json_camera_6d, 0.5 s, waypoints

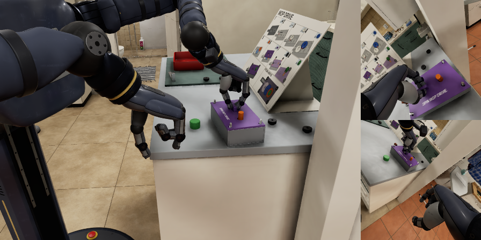R -34 49 528, 4 89 45, 90 -23 36, 27, tips 15 17 124, 15 75 125, 6 43 74, -10 41 66, -21 39 59. L 151 -44 819, 5 89 45, -99 11 -11, 4, tips 15 -38 124, 23 -57 125, 8 -57 125, -10 -40 61, -21 -40 56. Base. Camera 1286, -4 -89 -45
{"right": {"position": [-0.034, 0.049, 0.528], "rotation": [-0.427, -0.388, 0.816, 0.903, -0.228, 0.364], "gripper": 0.027, "thumb": [0.015, 0.017, 0.124], "index": [0.015, 0.075, 0.125], "middle": [0.006, 0.043, 0.074], "ring": [-0.010, 0.041, 0.066], "little": [-0.021, 0.039, 0.059]}, "left": {"position": [0.151, -0.044, 0.819], "rotation": [0.148, 0.442, -0.885, -0.988, 0.107, -0.111], "gripper": 0.004, "thumb": [0.015, -0.038, 0.124], "index": [0.023, -0.057, 0.125], "middle": [0.008, -0.057, 0.125], "ring": [-0.010, -0.040, 0.061], "little": [-0.021, -0.040, 0.056]}, "base": [0.000, 0.000, 0.000]}

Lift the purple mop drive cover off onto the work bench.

{"right": {"position": [-0.034, 0.049, 0.528], "rotation": [-0.427, -0.388, 0.816, 0.903, -0.228, 0.364], "gripper": 0.027, "thumb": [0.015, 0.018, 0.124], "index": [0.015, 0.075, 0.125], "middle": [0.006, 0.043, 0.073], "ring": [-0.010, 0.041, 0.066], "little": [-0.021, 0.038, 0.059]}, "left": {"position": [0.149, -0.069, 0.811], "rotation": [0.148, 0.442, -0.885, -0.988, 0.107, -0.112], "gripper": 0.000, "thumb": [0.018, -0.062, 0.112], "index": [0.021, -0.044, 0.119], "middle": [0.006, -0.043, 0.118], "ring": [-0.010, -0.041, 0.058], "little": [-0.021, -0.041, 0.053]}, "base": [0.000, 0.000, 0.000]}
